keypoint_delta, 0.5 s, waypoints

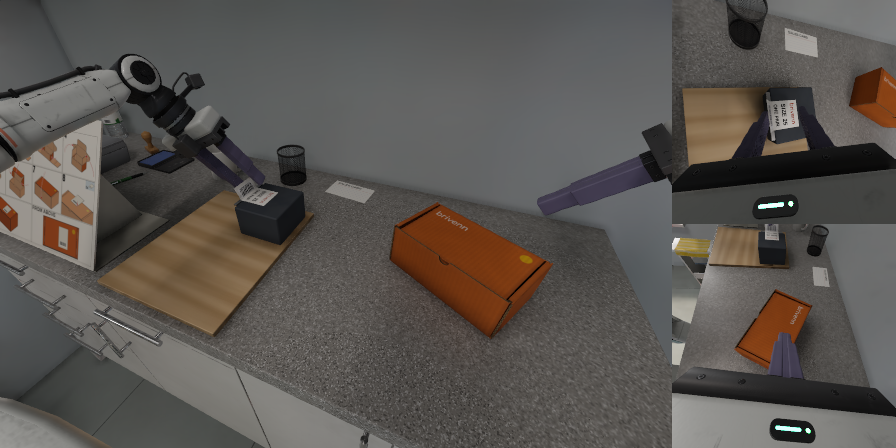R 322 243 361, -57 74 36, 54 1 84, 0. L -195 319 565, 52 83 20, 83 -43 -34, 55. Base. Head 25 38. Camera 446, 0 61 79, 100 0 0

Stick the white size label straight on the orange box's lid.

R501501500 L480515510455524516546477478
